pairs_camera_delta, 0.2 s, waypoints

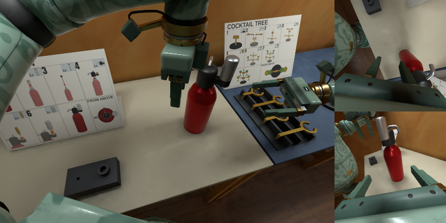R 295 -42 457, -97 7 21, 9 -76 64, 110. L 25 -43 334, 0 65 76, 24 -74 63, 50. Base. Camera 1396, 0 -64 -77

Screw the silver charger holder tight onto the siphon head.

done
